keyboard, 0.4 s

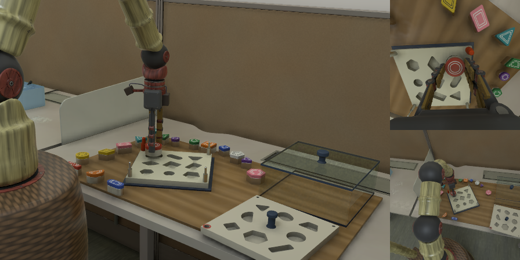R -111 491 1365, 0 100 -1, 8 1 100, 51. Base. Camera 564, 1 31 95, 100 -4 0

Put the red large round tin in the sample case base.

> d2 f4 s1 x6
